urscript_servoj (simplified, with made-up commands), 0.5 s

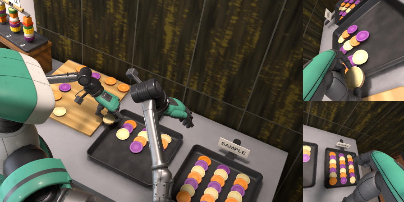R joints 102 52 -61 117 -103 103 -120, 436 -155 396, 0 0 -100, 100 0 0, 96, tips 15 -12 123, 21 106 124, 4 106 125, -13 107 122, -28 104 102. L joints 14 52 -18 113 65 -64 -23, 454 225 56, 6 3 -100, -65 76 -2, 31, tips 16 -15 111, 16 -77 111, 6 -45 62, -10 -42 56, -22 -42 51. Torso joints 320. Base. Camera -120 -788 1278, 44 58 -68, 85 -52 10
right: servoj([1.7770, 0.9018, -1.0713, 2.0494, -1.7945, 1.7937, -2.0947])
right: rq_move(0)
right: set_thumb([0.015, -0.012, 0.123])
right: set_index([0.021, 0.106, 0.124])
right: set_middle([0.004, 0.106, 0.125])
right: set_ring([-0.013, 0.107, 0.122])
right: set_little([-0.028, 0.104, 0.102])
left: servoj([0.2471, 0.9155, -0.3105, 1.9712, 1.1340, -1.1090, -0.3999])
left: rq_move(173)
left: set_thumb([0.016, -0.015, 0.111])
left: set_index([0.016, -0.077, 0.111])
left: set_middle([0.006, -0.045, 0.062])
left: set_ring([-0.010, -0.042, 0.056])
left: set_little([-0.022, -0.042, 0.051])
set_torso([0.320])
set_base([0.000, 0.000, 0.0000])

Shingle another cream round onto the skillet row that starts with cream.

right: servoj([1.7764, 0.9025, -1.0709, 2.0493, -1.7939, 1.7929, -2.0950])
left: servoj([0.4708, 0.5936, -0.5769, 1.9093, 0.6852, -1.1600, -0.1188])
left: rq_move(214)
left: set_thumb([0.016, -0.021, 0.110])
left: set_index([0.017, -0.072, 0.110])
left: set_ring([-0.010, -0.043, 0.056])
left: set_little([-0.021, -0.041, 0.051])
set_base([0.000, 0.000, -0.0004])
